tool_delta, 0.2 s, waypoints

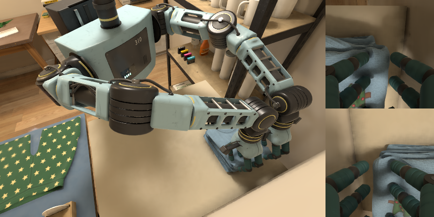R 230 543 184, 8 98 -20, -36 22 91, 26, tips 19 -21 131, 19 21 131, -19 21 132, -19 -22 131. L 328 542 222, 8 98 -20, 36 -21 -91, 26, tips 19 21 131, 19 -21 131, -19 -21 131, -19 21 131. Base. Camera 643, -6 78 62, 100 7 0

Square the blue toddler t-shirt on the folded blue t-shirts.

R500494464499500500501t500499500i500500500m500500500r500500500 L500506464501500500499t500500500i500500500m500499500r500500500 B500500500
